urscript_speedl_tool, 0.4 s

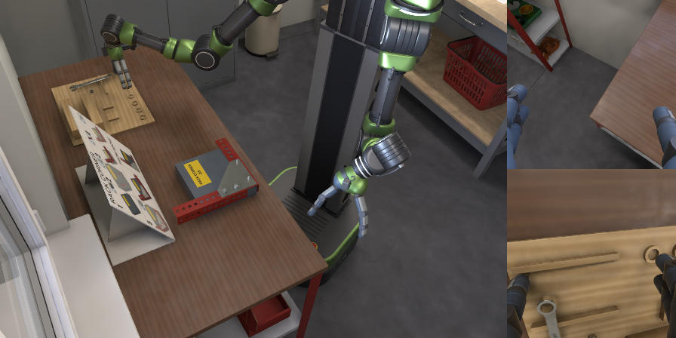R -472 1186 1534, 9 98 -17, 48 -19 -85, 126, tips 0 -76 146, 12 74 147, -12 74 146. L 269 1037 754, -27 77 -59, -84 11 52, 126, tips 0 75 145, 12 -74 147, -12 -74 147. Base. Camera 1229, 3 74 67, 100 -4 0

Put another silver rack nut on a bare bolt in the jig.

speedl(in_tool([-0.008, 0.029, 0.004, 0.00, 0.00, 0.00]), a=5) # right
rq_move(0) # right
set_thumb([0.000, 0.000, 0.000]) # right
set_index([0.000, 0.000, 0.000]) # right
set_middle([0.000, 0.000, 0.000]) # right
speedl(in_tool([0.000, 0.000, 0.000, 0.00, 0.00, 0.00]), a=5) # left
rq_move(0) # left
set_thumb([0.000, 0.000, 0.000]) # left
set_index([0.000, 0.000, 0.000]) # left
set_middle([0.000, 0.000, 0.000]) # left
set_base([0.000, 0.000, 0.000])
